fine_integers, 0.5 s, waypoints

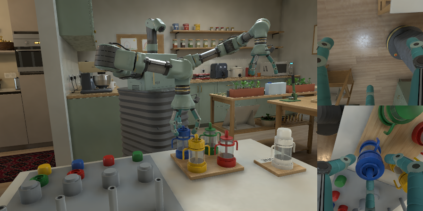R 469 -245 126, 0 0 -100, 86 -51 0, 63, tips 0 -40 146, 35 20 146, -34 20 146. L 526 340 336, 0 0 -100, 0 -100 0, 142, tips 0 82 147, 71 -41 147, -71 -41 147. Base. Camera 1006 -870 373, -72 67 -17, 68 73 -4
46923,-24499,12626,27276,15525,3,6340,0,-4003,14647,3468,1976,14614,-3395,1951,14644,52618,33954,33610,31407,-1,-30,14210,0,8201,14657,7110,-4104,14653,-7109,-4105,14653,0,0,0

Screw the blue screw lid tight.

46878,-24513,12629,27266,15542,-3,3540,0,-2190,14213,1393,835,14081,-1339,782,14014,52604,33959,33615,31417,-1,-31,14210,0,8202,14656,7111,-4104,14652,-7110,-4105,14652,-1,-1,3
